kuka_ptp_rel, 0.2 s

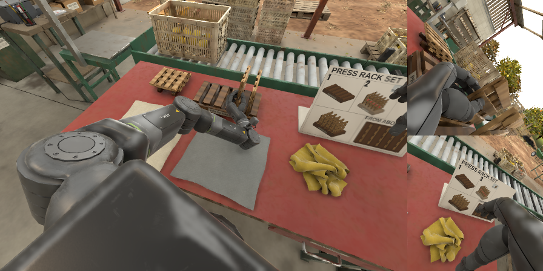R joints 104 40 -76 110 -107 94 -113, 472 -136 1184, 0 0 -100, 100 0 0, 96, tips 15 -12 123, 21 106 124, 4 106 125, -13 107 122, -28 104 102. L joints 59 18 -103 62 -21 -108 -148, 608 257 936, 96 23 16, 25 -96 -11, 10, tips 18 -39 123, 22 -63 124, 4 -63 123, -12 -62 122, -27 -63 109. Torso joints 338. Base. Head 37 54. Camera 56 43 1419, 45 35 -82, 61 -80 -1

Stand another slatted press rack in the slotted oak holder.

R: PTP_REL {A1 -0.01, A2 -0.03, A3 -0.01, A4 -0.07, A5 -0.01, A6 -0.02, A7 -0.04}
L: PTP_REL {A1 -0.49, A2 -0.18, A3 -0.07, A4 -0.23, A5 -0.14, A6 -0.17, A7 0.35}
L: GRIP(0.0)
